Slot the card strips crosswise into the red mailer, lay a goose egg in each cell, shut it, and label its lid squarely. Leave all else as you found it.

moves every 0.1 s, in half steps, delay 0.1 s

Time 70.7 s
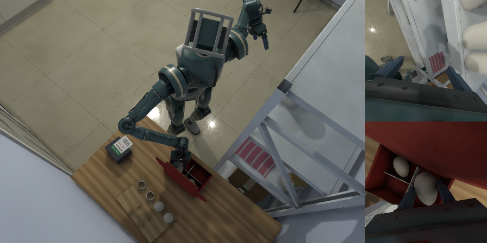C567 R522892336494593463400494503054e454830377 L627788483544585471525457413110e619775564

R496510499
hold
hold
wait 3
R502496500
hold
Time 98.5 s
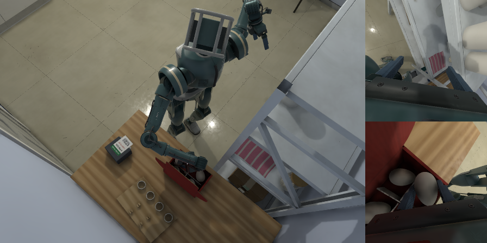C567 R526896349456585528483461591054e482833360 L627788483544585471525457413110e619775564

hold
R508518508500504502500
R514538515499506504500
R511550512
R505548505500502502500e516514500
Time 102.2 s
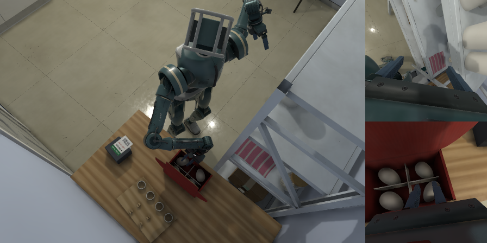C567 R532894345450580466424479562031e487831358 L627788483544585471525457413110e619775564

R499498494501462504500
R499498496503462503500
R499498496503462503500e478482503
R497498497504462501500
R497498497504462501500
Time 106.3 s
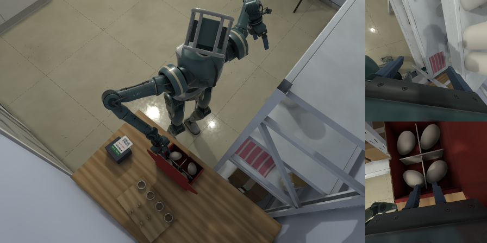C567 R504902359539586468437500423031e436802399 L627788483544585471526457413110e619775564

R440504549502502500500
R440504549
R443504546500502502500
R450504543500502502500
R459504534
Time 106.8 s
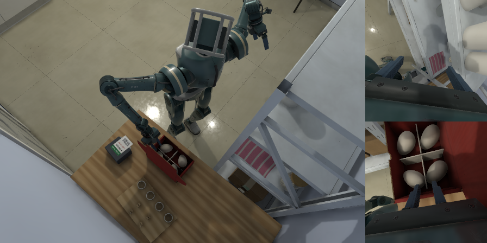C567 R490902372539586467436500423031e432795414 L627788483544585471526457413110e619775564

R469504526
R481504515
R489502507
R495500503
R498496500
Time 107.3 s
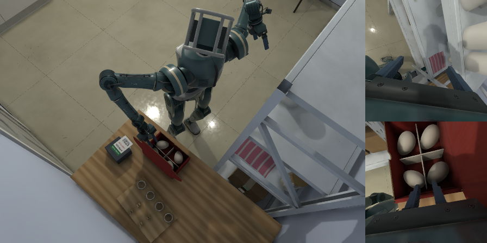C567 R485902376539586468436500424030e432792420 L627788483544585471526457413110e619775564

R503480497
R507462494
R503452497
R500452500
R499468502
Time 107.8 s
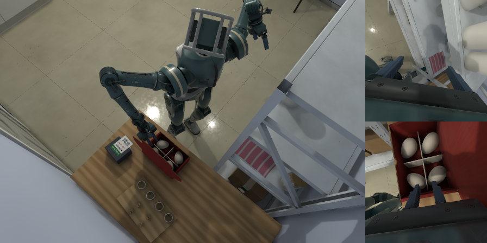C567 R485894376538587468435500424031e434784420 L627788483544585471525457413110e619775564

hold
hold
R500500498
hold
hold
hold
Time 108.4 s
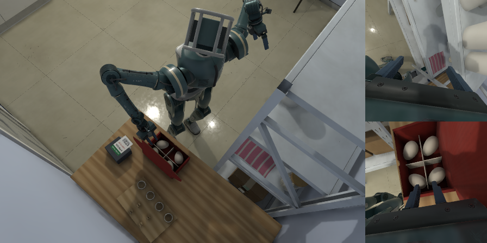C567 R485891376538587468435500424031e436779420 L627788483544585471526457413110e619775564

R521498483500500498500
R546496460497498497500
R569494443495498495500
R579492434494498493500
R584490431494498493500
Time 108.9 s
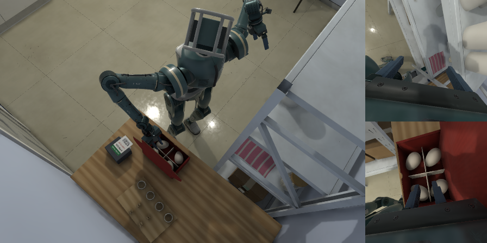C567 R496890367541585466436500423031e435784414 L627788483544585471525457413110e619775564

R586490428494498493500
R586488428492498494500
R585488426492498494500
R586486428492500494500
R586484428492500494500
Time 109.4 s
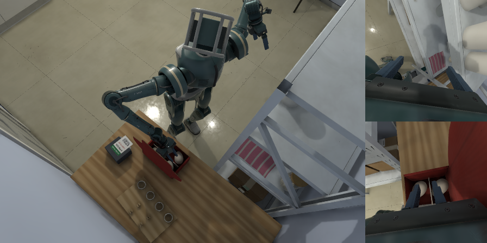C567 R518887348546580462438499422031e437797396 L627788483544585471525457413110e619775564

R583482427493502496500
R583480427493502497500
R583476427491504498500
R580472428489504498500
R575466427490506500500
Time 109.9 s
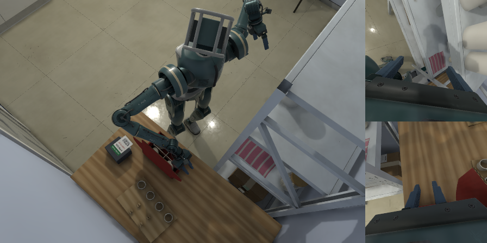C567 R540882328548576456436496424031e447812379 L627788483544585471525457413110e619775564

R571460426489508505500e561532446
R567452427488510509500e571520444
R561442428487512513500e574514448
R549432431486514518500
R543426430484516520500
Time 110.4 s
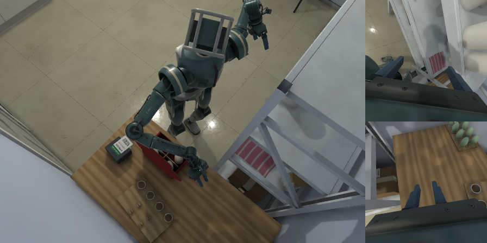C567 R558870309538574444431483430031e465820365 L627788483544585471525457413110e619775564

R543430428486516520500
R550438424488512517500
R558448423489508513500
R566460421488504509500
R571470419489502505500e601488482
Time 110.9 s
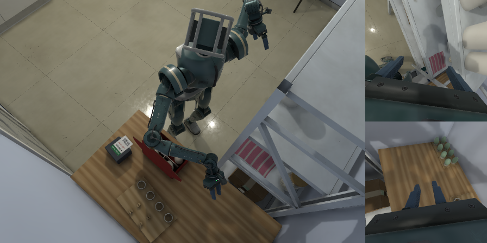C567 R571853290520571433428464441031e488819355 L627788483544585471525457413110e619775564

R576478420492500502500e604486490
R576484422492498500500e606488498
R573490427493498497500
R560492441493498497500
R545496456495498497500
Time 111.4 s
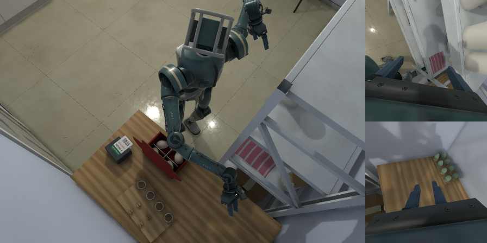C567 R590848270519567428428460443031e516816353 L627788483544585471525457413110e619775564

R523498476
R506500490
hold
hold
hold
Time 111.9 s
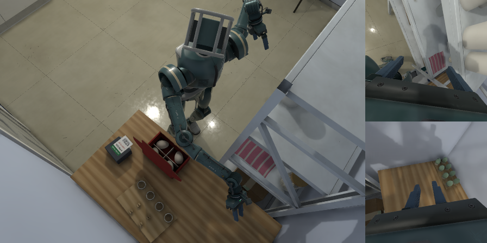C567 R594847265520566427428460443031e527815355 L627788483544585471525457413110e619775564

hold
E502500
E517502
E546507
E581513
E612518
E632522
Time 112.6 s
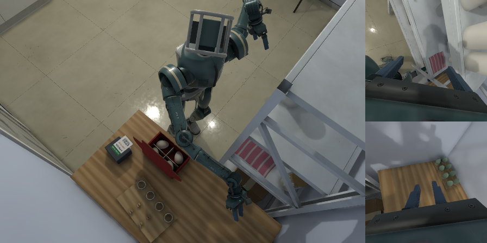C567 R594848265521566427428459443031e527815355 L627788483544585471525457413110e619775564

E637523
E627521
E602516
E567511
hold
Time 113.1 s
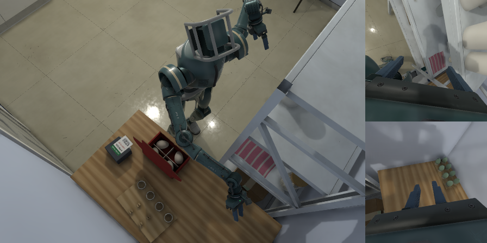C567 R594848265521566427428459443031e527815355 L627788483544585471525457413110e619775564

hold
hold
hold
hold
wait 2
B499500496
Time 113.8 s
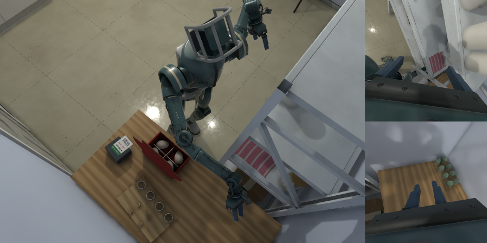C567 R594848265520566427428459443031e527815355 L627788483544585471525457413110e619775564

B498500488
B496500477
B494500467
B493499458
B492499449
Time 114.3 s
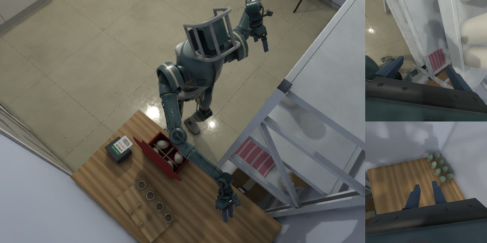C567 R578848264515566426424459449031e519815357 L626788479542585468519457412110e623775561

B490499441
B488500434
B488500428
B487500423
B487499420
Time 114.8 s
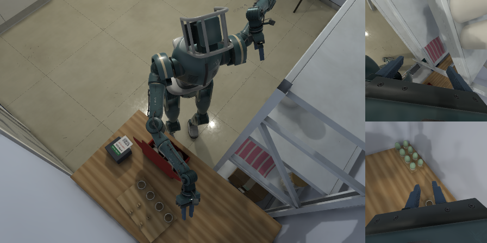C567 R525847267497566425414459468031e491815370 L622788465533585459498457410110e637775546

B486499418
B486499417
B486500417
B486500419
B487500422
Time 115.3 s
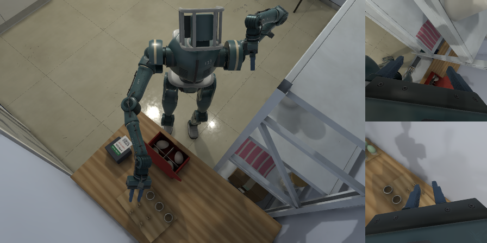C567 R460848288475566429409460494031e458815397 L611788448520585451471457414110e650775522

B488499427
B489499433
B489499439
B491500447
B493500456
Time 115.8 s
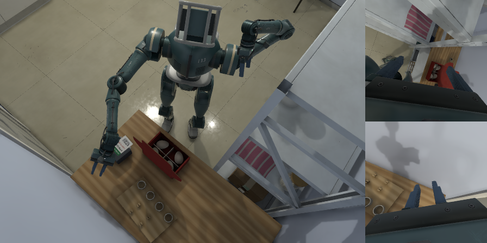C567 R413848320458566437410460517031e438815427 L599788438507585448451457424110e656775498

B494500466
B496499476
B498499486
hold
hold
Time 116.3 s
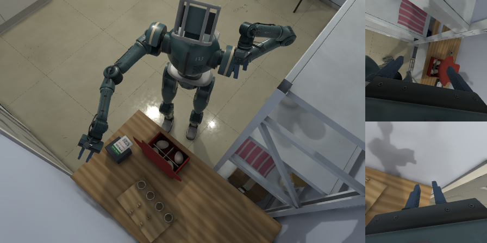C567 R397847336452566441412460526031e432815442 L594788434502585447444457429110e656775487

hold
hold
hold
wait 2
L499496498498502501500
L497482490496510507500
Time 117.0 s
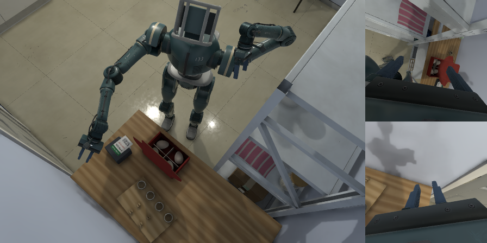C567 R397848335452566441412459526031e432815442 L594788434502585447444457429110e656775487

L496458478488522516500e521526476
L501448471484528519500e522532472
L502460477487520514500
hold
hold
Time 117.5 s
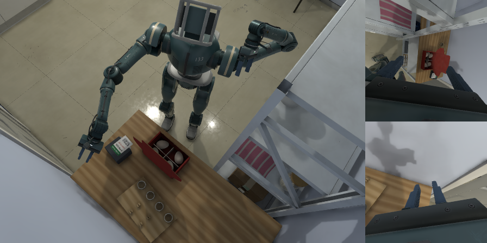C567 R398848335452566441412459526031e432815442 L594779429483579441439445443110e660781482

L498500501
hold
B500499500
B498494500
B495487500
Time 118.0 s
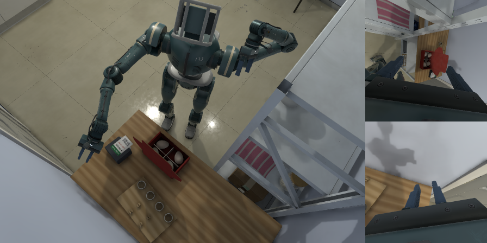C567 R397847335452566441412459526031e432815442 L594778429483578440439444444110e660781482

B491480500
B489474501
B487469501
B486466501
B485466500
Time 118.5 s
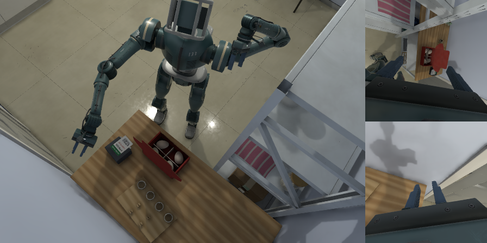C567 R387847344452566441412459526031e423815450 L584778438483578440439444444110e651781490

B486467500
B488470500
B490475501
B492482500
B495489500
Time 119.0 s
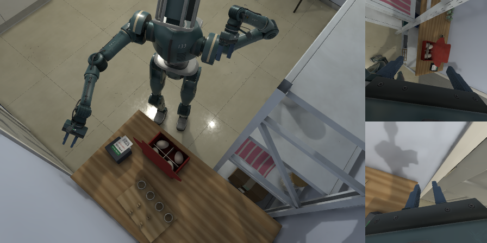C567 R374848355453566441412460526031e409815461 L571778450483578440439444444110e637781502

hold
hold
hold
hold
hold
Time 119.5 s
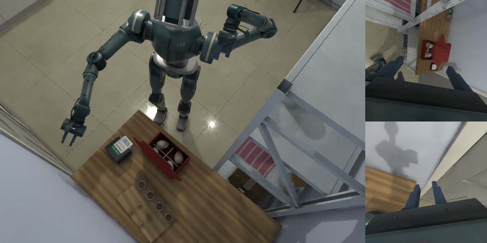C567 R374848356453566441412459525031e407815463 L570778451483578440439444444110e635781504

hold
hold
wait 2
L502498493499502502500
L504494484499502504500
L508492473498504509500
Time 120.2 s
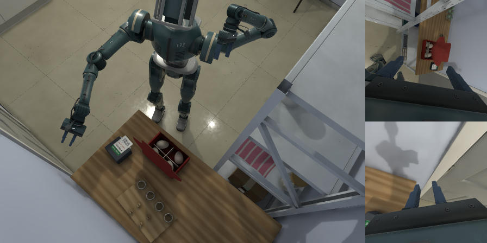C567 R373847357453566441412460526031e407815463 L570778450482578440439444444110e636781503

L509490463497506511500
L510490452495506514500
L512490441496508516500
L513492431496508516500e515534432
L512496418496508517500
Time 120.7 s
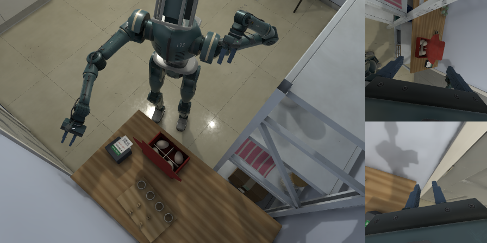C567 R373847356453566441412460526031e407815463 L572776440471574439443436449110e639786494

L509504409497508519500
L505510400497508519500e502550413
L497520391498508517500e495550408
L487530386500508515500e487554402
L475540380499508513500e476558401
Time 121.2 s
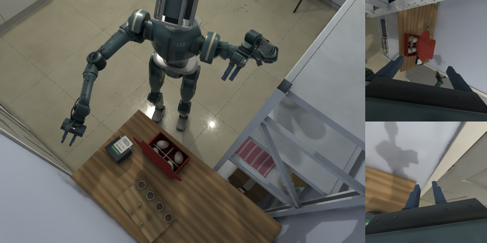C567 R373847356453566441412459526031e407815463 L574778415455567441450426454110e641798472

L463552380501508510500e468560401
L447562384502510506500e460558403
L432568389501510504500
L418574397500510500500
L408580408499510496500
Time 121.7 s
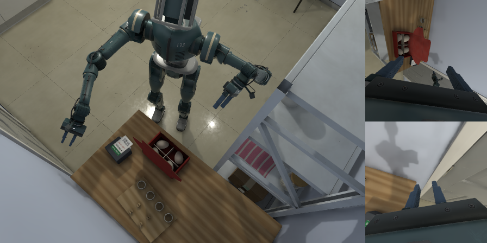C567 R373847356453566441412459526031e407815463 L563792385445564446452423458110e631813446

L399578421498512494500
L392578435496512493500
L389574448496514491500
L389570463495514489500
L392562472493514489500e423534456
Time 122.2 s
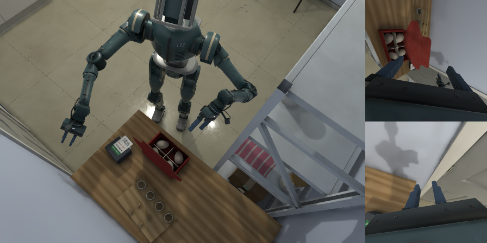C567 R373848356453566441412459526031e407815463 L536813365443566452443426465110e613825427

L398554483491512490500e427532465
L409546492491512490500
L421538498492512492500
L436532500494510493500
L451524500495506495500
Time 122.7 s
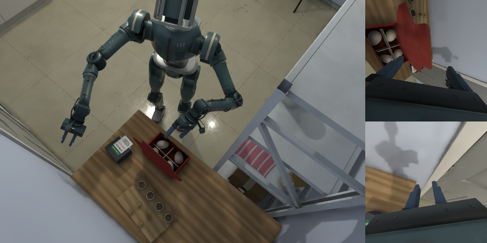C567 R373847356453566441412459526031e407815463 L511827361444569454433430477110e595832418

L466514503495504497500
L480508503
L494502502499502498500
L500500500
L500500500
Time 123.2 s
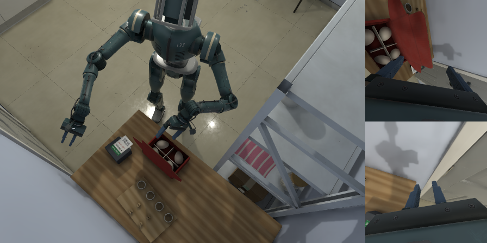C567 R373848356453566441412459526031e407815463 L503831361444569454430431482110e589833417

hold
Le494508502
Le478528504
L502500499e460546506
Le448554507
